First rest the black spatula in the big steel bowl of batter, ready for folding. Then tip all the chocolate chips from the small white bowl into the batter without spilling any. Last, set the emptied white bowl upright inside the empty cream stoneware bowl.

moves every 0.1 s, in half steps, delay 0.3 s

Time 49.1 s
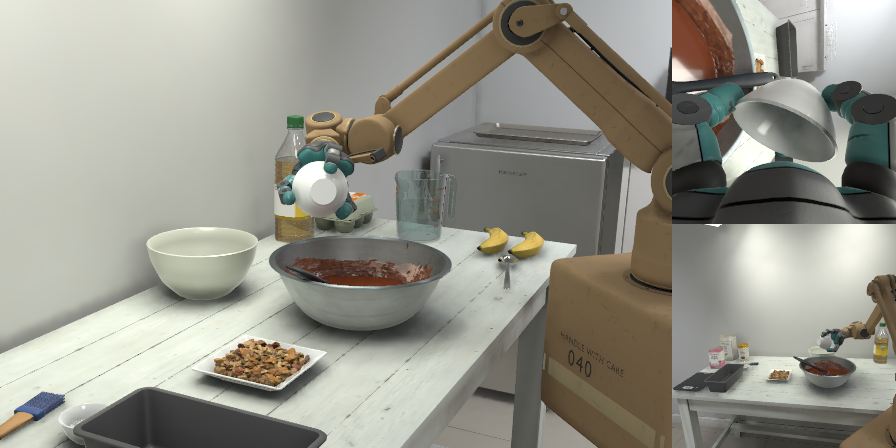C514 R494572600500532405433429477080t500450619i541524619m454527619e579503618

R450508522535488515500
R451508521536488517500
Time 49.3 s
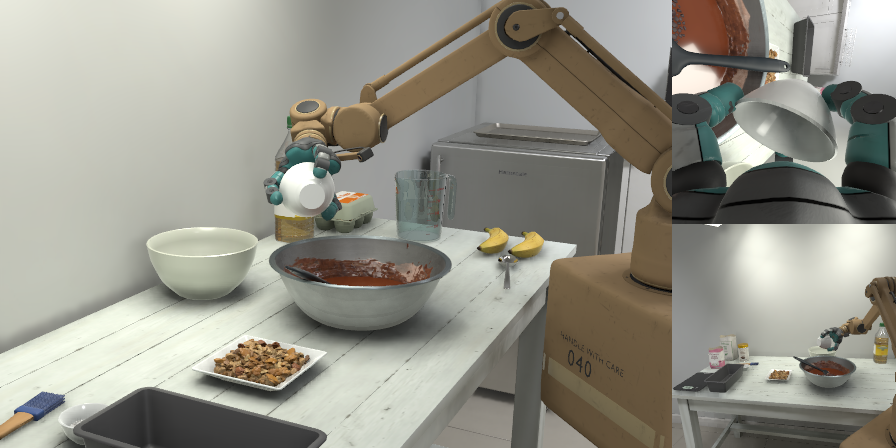C514 R489573603502544410439429464080t500450619i541524619m454527619e578505617

R450510522536486517500
R450510522536486517500
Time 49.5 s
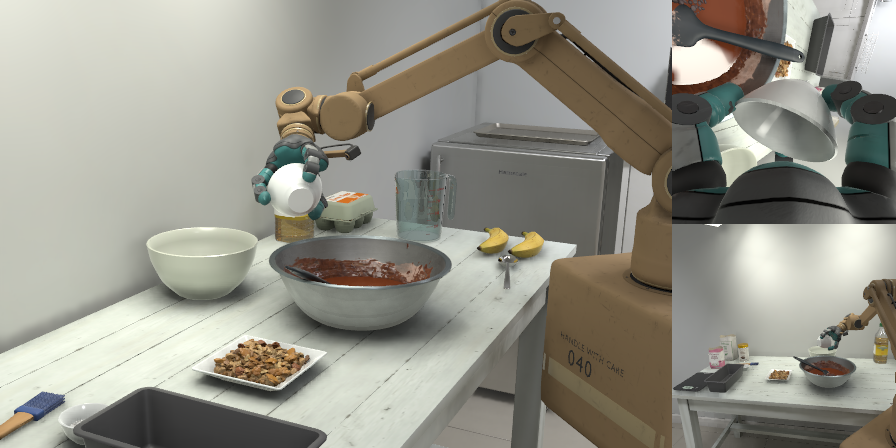C514 R483574605504554416444432453080t500450619i541524619m454527619e576507617

R449510520536488517500
R450508519536488517500
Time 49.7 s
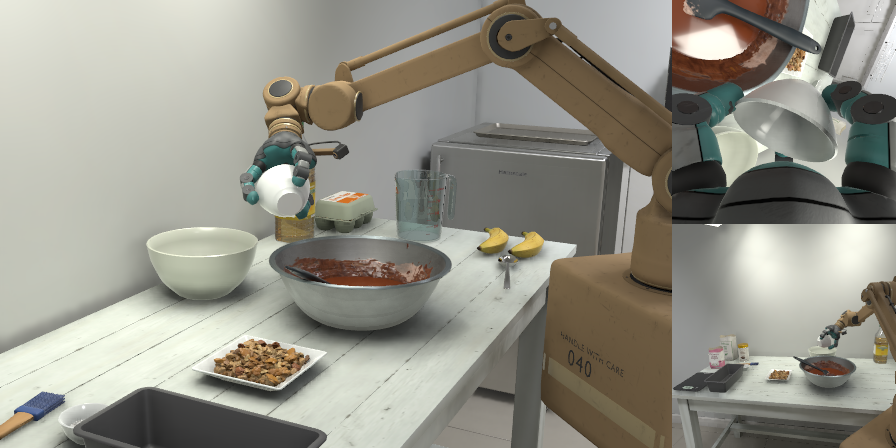C514 R479575607505564424451435442080t500450619i541524619m454527619e574509616

R450510522536488517500
R450510522535488515500
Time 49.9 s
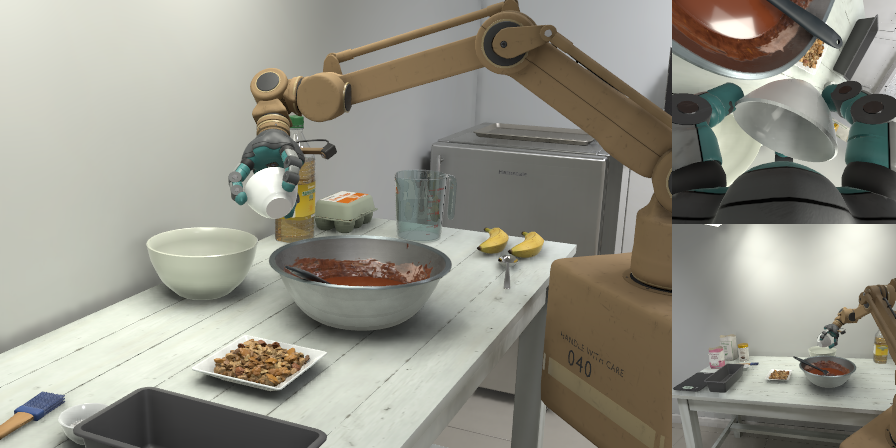C514 R473576610505574433458440432080t500450619i541524619m454527619e571512615

R450510522536488517500
R449510520536488517500
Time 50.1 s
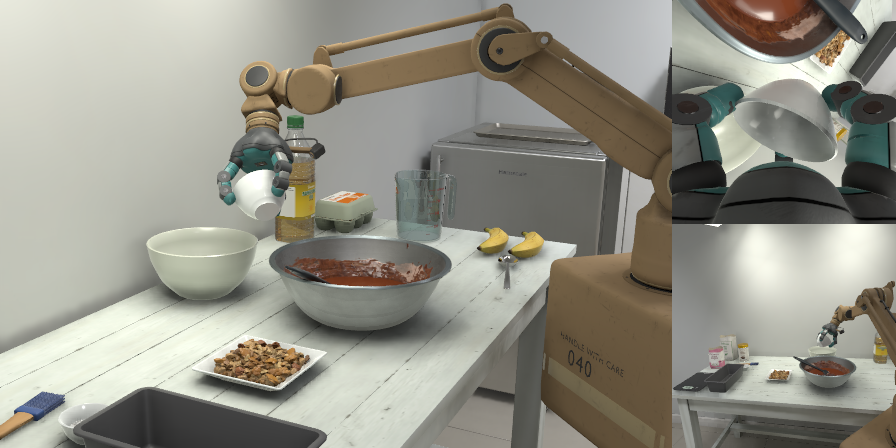C514 R468577612503582443464447423080t500450619i542524619m454527619e569514614

R449510520536486517500
R450512522536486517500
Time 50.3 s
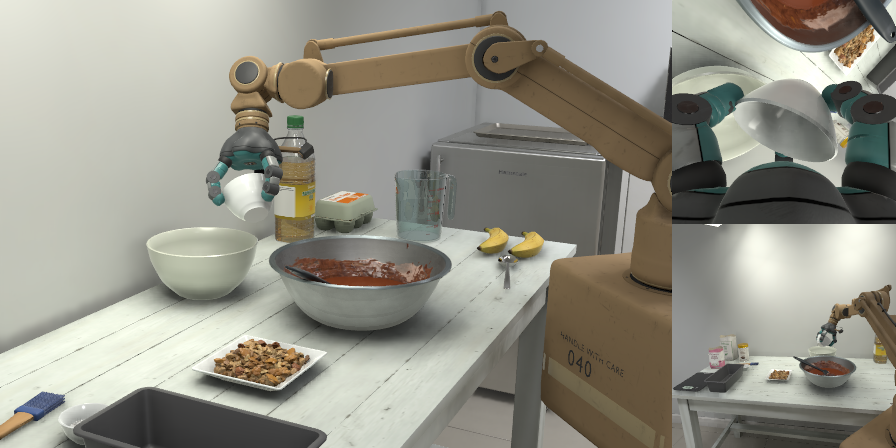C514 R463578615502588453471455415080t500450619i542524619m454527619e567518613

R451516521536488517500
R452518518536488517500
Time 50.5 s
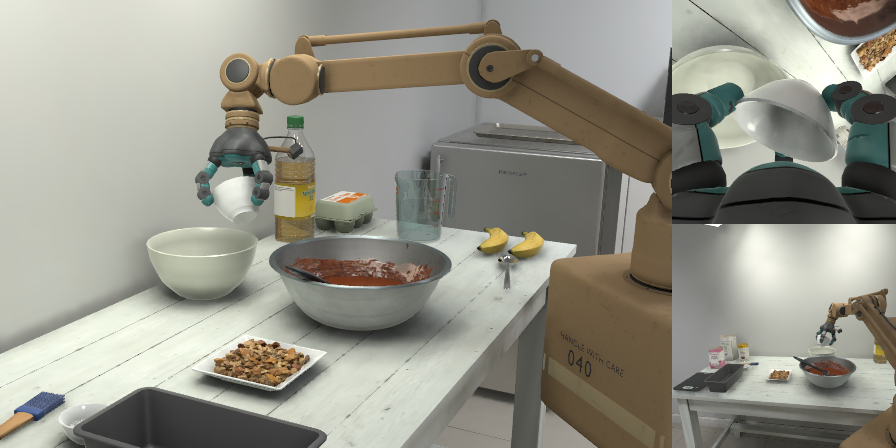C514 R458579617498593464477465409080t500450619i542524619m454527619e565521611

R453522520536488517500
R456524518536488517500
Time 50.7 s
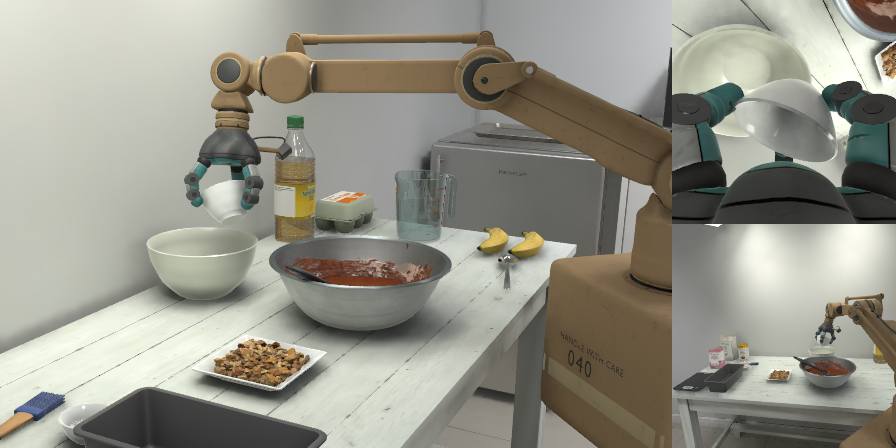C514 R453581620495597476484476404080t500450619i542524619m454527619e562526610

R461524514533488516500
R469520511525490512500
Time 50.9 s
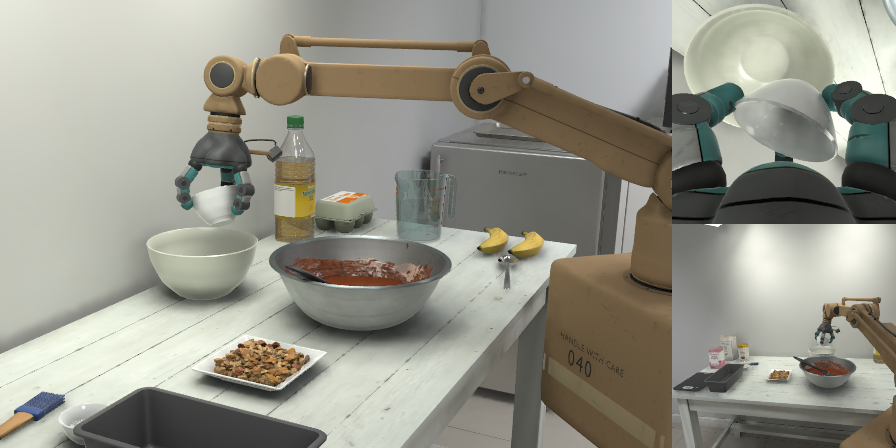C514 R448582622491599488490487401080t500450619i542524619m454527619e560530608

R478514507516494509500
R491508504509498506500
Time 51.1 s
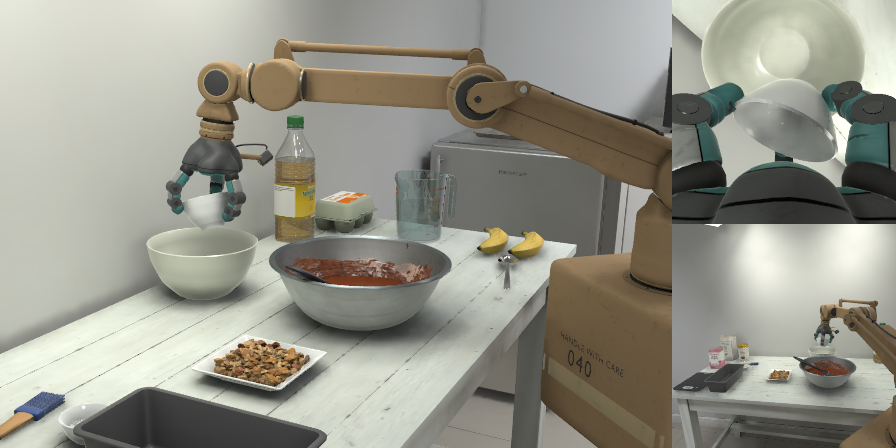C514 R443585624486599500495499400080t500450619i542524619m454527619e559532606

hold
hold
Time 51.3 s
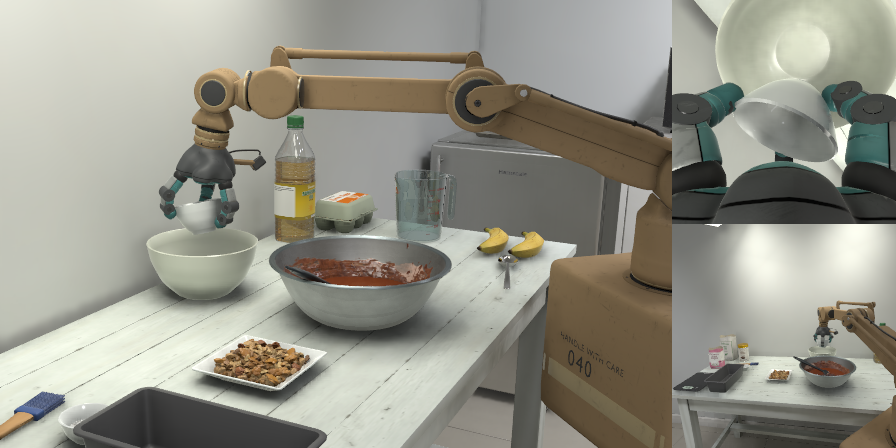C514 R440587625481598508499508400080t500450619i542524619m454527619e558534605

R500498500
R500500500
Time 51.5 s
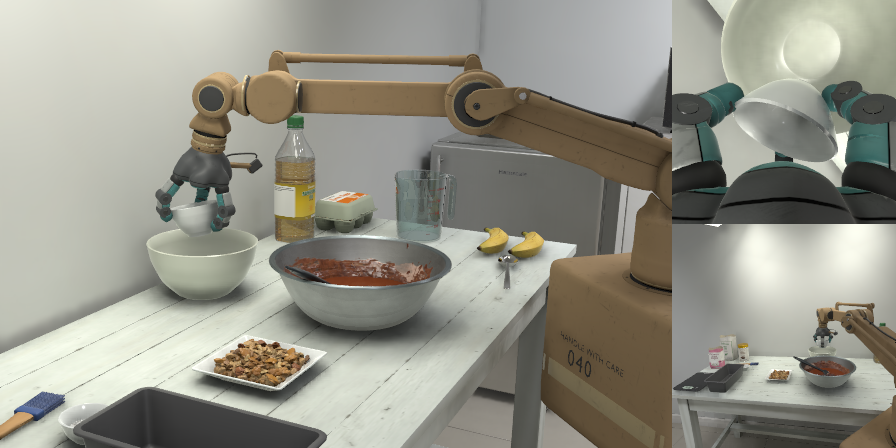C514 R439588626479597511500512401080t500450619i542524619m454527619e558534604

R503518501
R504538499
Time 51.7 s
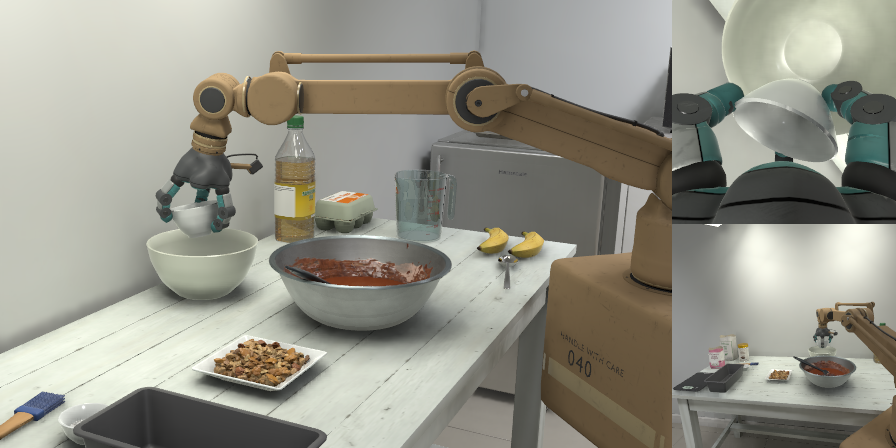C514 R439588626479597512499512401080t500450619i542524619m454527619e558533604

R504560499
R502570499
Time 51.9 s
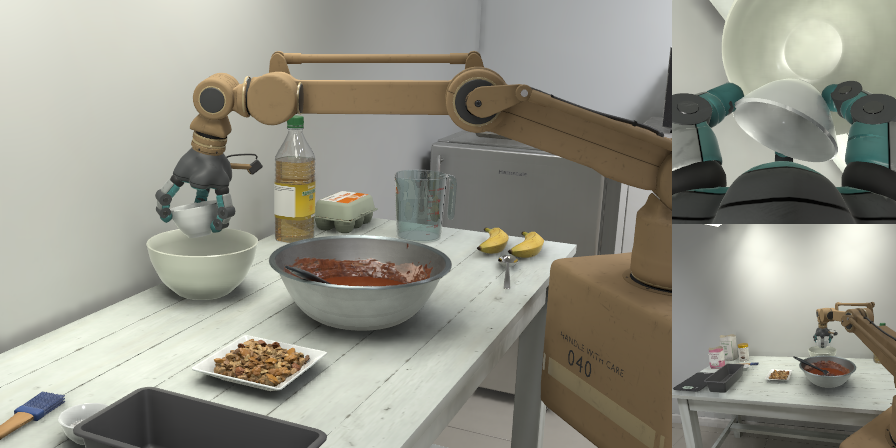C514 R439588626479597512499512401080t500450619i542524619m454527619e558533604

R500570500
R500560500
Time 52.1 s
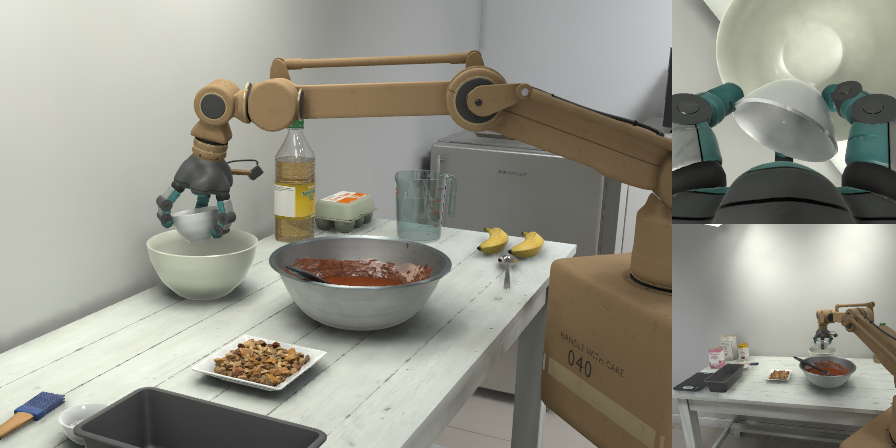C514 R439592626479597512499512401080t500450619i542524619m454527619e559533604

R503546501
R503532501
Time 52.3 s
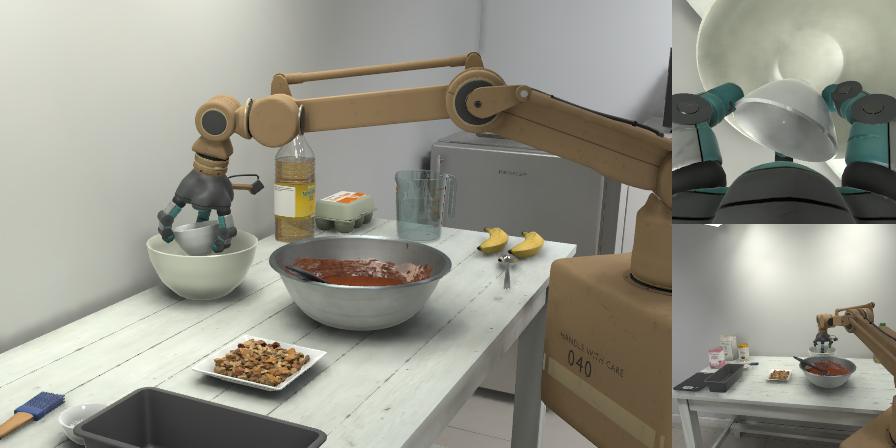C514 R439599626478597512499512401080t500450619i542524619m454527619e558534604

R500522500
R500518500
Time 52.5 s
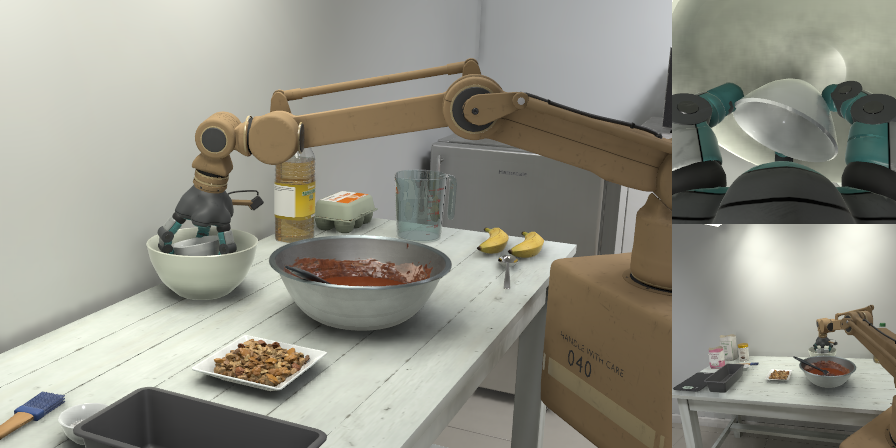C514 R439606626478597512499512401080t500450619i542524619m454527619e557537604

R502510499
hold
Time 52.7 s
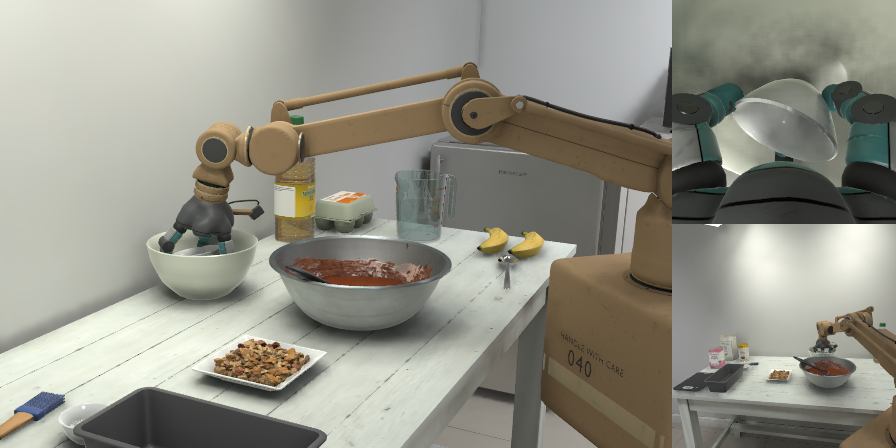C514 R439610626478597512499512401080t500450619i542524619m454527619e557538605

hold
Rt500512498i487493496m515492497
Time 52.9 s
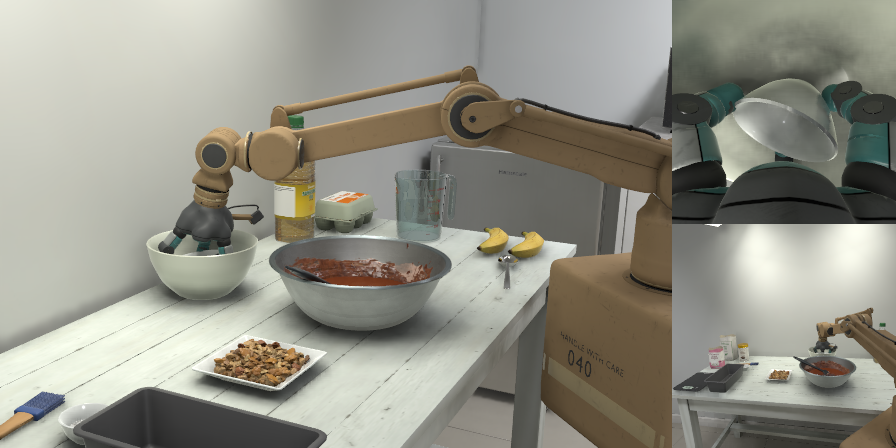C514 R439612626479597512499512401080t500450619i541524619m454526619e557540605

R500500500t500504500i495497500m505497500
R502500499t500499500i500500501m500500501
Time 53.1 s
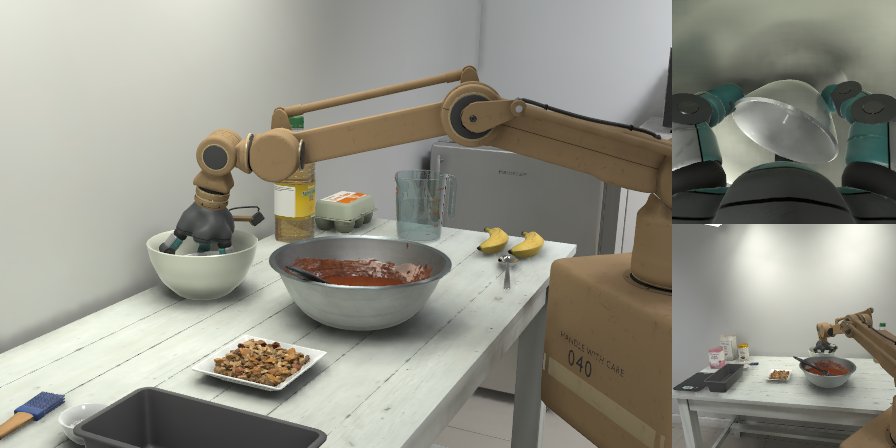C514 R439612626478597512499512401079t500450619i541524619m455526619e557539605

R503500498i501500500m499500500
R505498497
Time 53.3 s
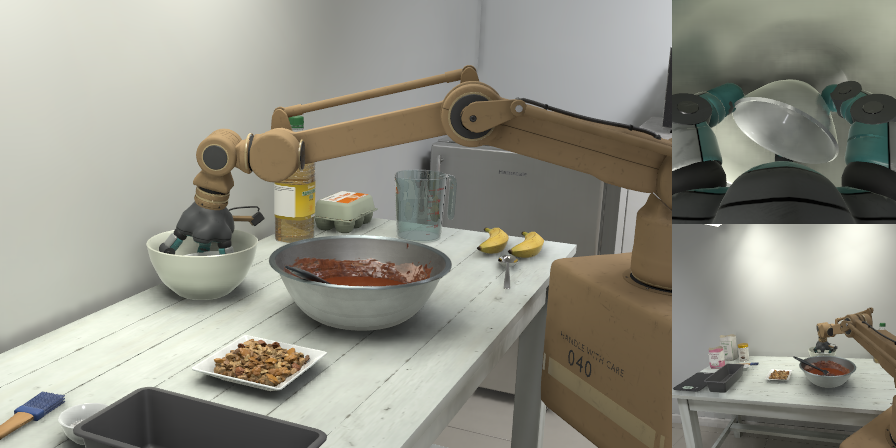C514 R439612626478597512499512401079t500450619i541524619m455526619e557539604

R507492496t500499500i500500499m499500499
R508482497t500497500i502501500m498501500
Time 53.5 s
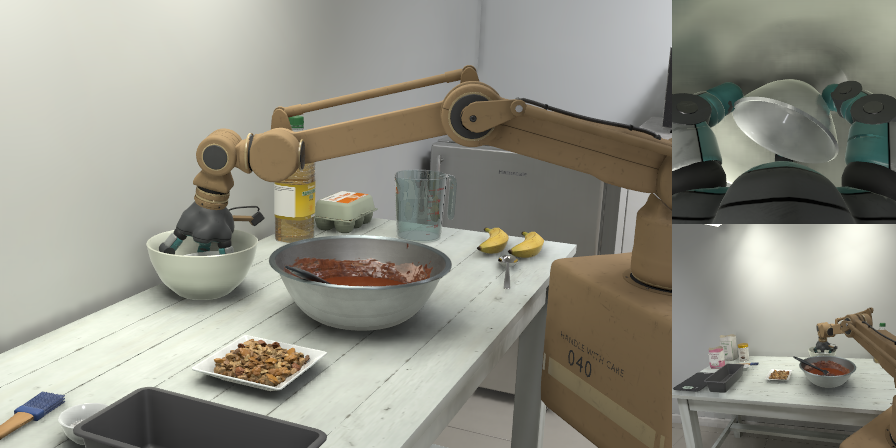C514 R439612626478597512499512401081t500448619i542524620m454527620e557539604

R509472496t500493500i508504500m494503500
R509454496t500489500i512507500m490505500
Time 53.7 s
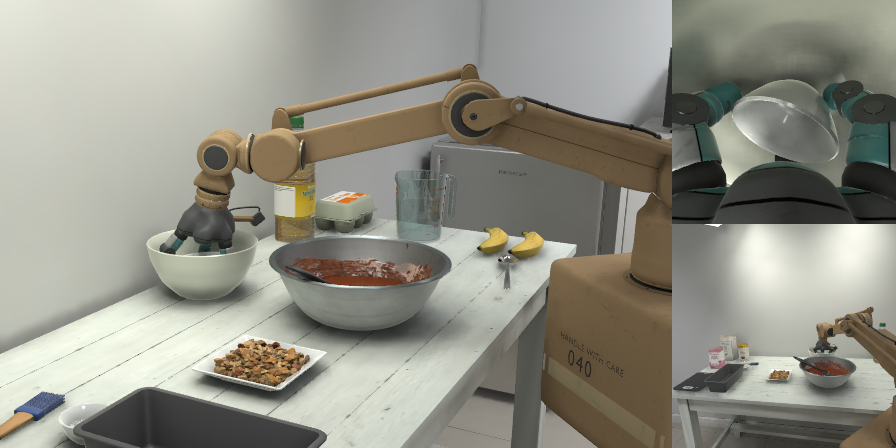C514 R440612625478597512499512401083t500448619i543525620m453527620e557538604

R507438496t500490500i513508499m489506499
R505422497t500495500i507504499m495503500
